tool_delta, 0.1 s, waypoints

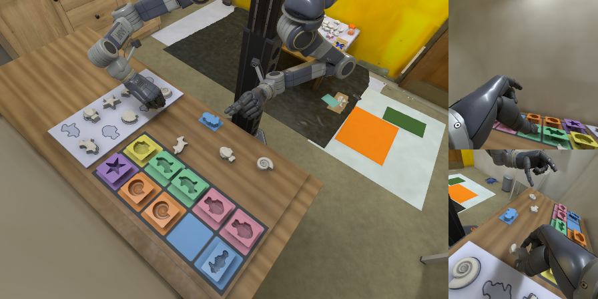R -208 683 634, 14 97 21, 84 -1 -54, 16, tips 15 25 124, 15 67 126, 7 44 68, -10 41 61, -21 40 55. L 54 584 514, -83 34 -45, -8 71 70, 60, tips 15 4 124, 15 -98 125, 7 -43 74, -10 -40 66, -22 -39 59. Base. Camera 783, 5 84 53, 100 -6 0

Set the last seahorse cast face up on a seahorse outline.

R499502500500500501485t500504500i500496499m500500500l501500499 L499500499500500500499t500500500i500500500m500500500r500500501l500500501 B500418501
